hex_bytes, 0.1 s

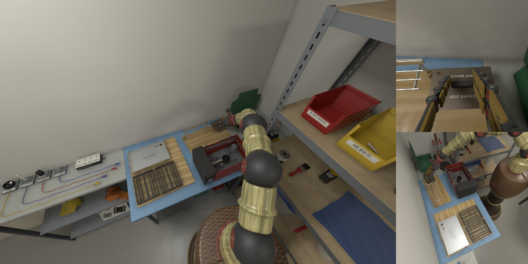R 201 931 905, -33 72 61, 88 0 48, 49. Base. Camera 1049, 0 76 64, 100 0 0

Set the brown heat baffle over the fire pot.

7F27C26CB7FD813820B68800800800
